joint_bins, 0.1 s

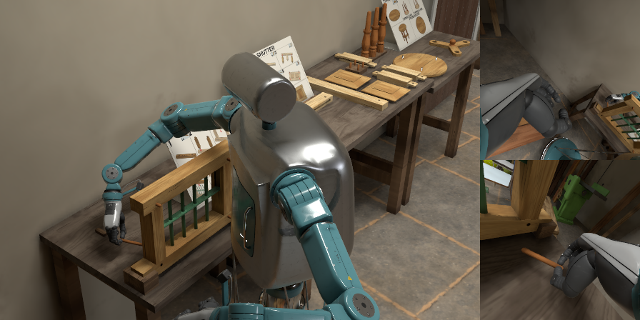R joints 57 56 -80 75 122 -47 -65, 452 -293 45, -16 13 -98, 49 87 4, 0, tips 18 35 106, 19 55 108, 7 44 64. L joints -9 68 40 99 -61 90 -143, 362 401 374, -23 -87 -44, -91 3 41, 9, tips 18 -30 106, 18 -64 108, 6 -44 74. Torso joints 333. Base. Camera 577 1427 1387, -25 -82 -52, -96 29 0

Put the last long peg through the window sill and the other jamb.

136 123 122 129 128 126 121 0 128 128 128 128 128 128 128 128 129 128 128 128 128 128 128 128 24 128 128 128 128 128 128 128 128 128 128 128 128 128
